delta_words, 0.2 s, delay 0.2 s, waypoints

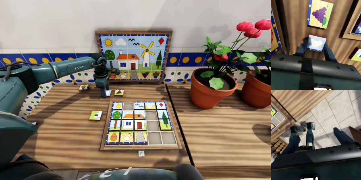R 367 213 64, 0 100 0, 93 0 -37, 110. L -179 473 521, 0 100 1, -8 1 -100, 51. Base. Head 22 41. Camera 1295, 0 66 75, 100 0 0

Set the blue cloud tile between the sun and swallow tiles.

R right 0 L up 2 tipleft 1 close 7 B500500500 E498499
